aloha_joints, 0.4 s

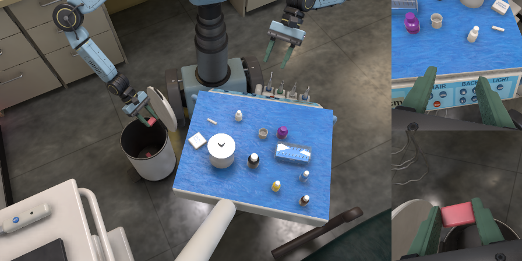R joints 51 68 -108 96 -131 -1 11, 372 -329 587, 47 45 -76, 70 -71 1, 39. L joints 39 58 -42 138 -126 67 27, 412 160 895, 56 -46 -69, -63 -77 0, 51. Torso joints 183. Camera 1084 -141 1743, -48 0 -88, 14 99 -8
[0.681, 1.020, -0.727, 2.405, -2.197, 1.176, 0.480, 0.46, 0.888, 1.193, -1.883, 1.668, -2.293, -0.018, 0.195, 0.35, 0.183]

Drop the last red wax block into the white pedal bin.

[0.684, 1.019, -0.726, 2.405, -2.195, 1.178, 0.480, 0.46, 0.686, 1.043, -1.830, 1.343, -2.384, -0.142, 0.261, 0.30, 0.182]
